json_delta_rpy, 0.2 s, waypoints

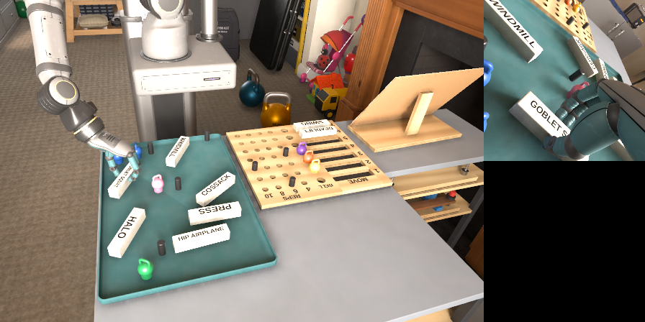R 420 -151 31, 0 0 -100, 48 88 0, 25, tips 13 21 105, 18 58 105, 3 58 106. Base. Camera 1096 -95 548, -76 26 -60, 29 96 5

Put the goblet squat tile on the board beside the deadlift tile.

{"arm": {"position": {"x": 0.1, "y": -0.3, "z": -1.6}, "rotation": {"roll": -0.1, "pitch": 0.0, "yaw": 0.5}, "grip": 0.07, "thumb": {"thumb_x": 1.0, "thumb_y": 10.3, "thumb_z": -2.6}, "index": {"index_x": 0.0, "index_y": -6.6, "index_z": -1.2}, "middle": {"middle_x": -0.1, "middle_y": -4.8, "middle_z": -1.4}}, "base": {"forward": -0.3, "left": 0.1, "turn_left": 0.0}}
